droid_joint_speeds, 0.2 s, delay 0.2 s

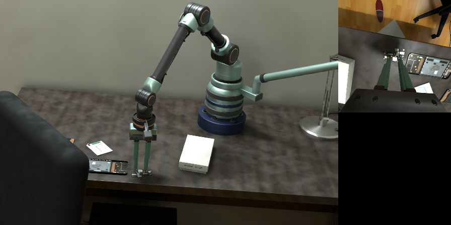R joints -6 43 96 41 136, 448 50 25, 0 0 -100, 77 -64 0, 20. Camera 1483 1115 990, -65 -60 -46, -71 70 8

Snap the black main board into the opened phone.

[0.00, 0.11, -0.04, -0.07, -0.04, 0.75]
